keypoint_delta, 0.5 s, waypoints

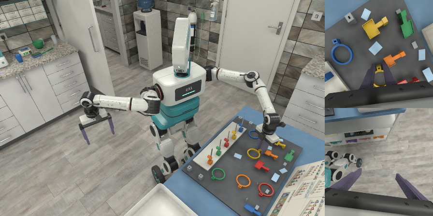R -378 845 785, 0 100 0, -87 0 -50, 128. L 553 1053 825, 0 100 0, 39 0 -92, 27. Base. Camera 1079, -3 64 77, 100 5 0

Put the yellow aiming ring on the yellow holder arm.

L500492500490500525511500475
